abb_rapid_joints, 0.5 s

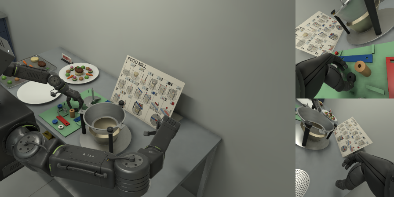R joints 112 71 -123 96 -68 42 153, 533 -339 211, 0 0 -100, 76 65 0, 40, tips 13 14 105, 20 66 105, 5 66 105, -8 34 55, -18 33 50. L joints 70 60 -99 87 100 -29 -28, 538 278 47, 0 0 -100, -71 71 0, 37, tips 13 -15 104, 20 -64 106, 5 -64 105, -9 -33 55, -18 -33 50. Torso joints 840. Base. Camera -152 -809 1063, 62 50 -60, 66 -75 5
T_ROB_R: MoveAbsJ [112.0,71.0,-123.3,95.9,-67.9,42.3,153.4], vmax, fine, tool0;
T_ROB_R: g_MoveTo 39.6;
T_ROB_R: Set_thumb [12.7,13.5,104.9];
T_ROB_R: Set_index [20.0,65.8,105.4];
T_ROB_R: Set_middle [5.2,65.6,105.5];
T_ROB_R: Set_ring [-8.0,33.6,55.4];
T_ROB_R: Set_little [-17.9,32.8,50.0];
T_ROB_L: MoveAbsJ [70.3,59.9,-98.6,86.9,99.5,-29.3,-28.4], vmax, fine, tool0;
T_ROB_L: g_MoveTo 37.2;
T_ROB_L: Set_thumb [12.9,-14.5,104.5];
T_ROB_L: Set_index [20.2,-64.2,105.6];
T_ROB_L: Set_middle [5.2,-64.5,105.0];
T_ROB_L: Set_ring [-8.5,-33.4,55.4];
T_ROB_L: Set_little [-17.7,-33.0,49.7];
Set_torso [840.4];
Set_base [0.0,0.0,0.0];

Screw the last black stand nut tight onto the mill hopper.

T_ROB_R: g_MoveTo 39.4;
T_ROB_R: Set_thumb [12.8,13.3,104.9];
T_ROB_R: Set_index [20.0,65.9,105.4];
T_ROB_R: Set_middle [5.2,65.9,105.7];
T_ROB_R: Set_ring [-8.0,33.6,55.1];
T_ROB_R: Set_little [-17.8,32.9,49.6];
T_ROB_L: MoveAbsJ [67.9,58.4,-98.1,84.3,100.8,-27.9,-30.9], vmax, fine, tool0;
T_ROB_L: Set_thumb [13.0,-14.6,104.5];
T_ROB_L: Set_index [20.2,-64.9,105.6];
T_ROB_L: Set_middle [5.2,-64.7,105.0];
T_ROB_L: Set_ring [-8.6,-33.4,55.5];
T_ROB_L: Set_little [-17.9,-33.6,49.1];
Set_base [0.0,0.1,0.0];
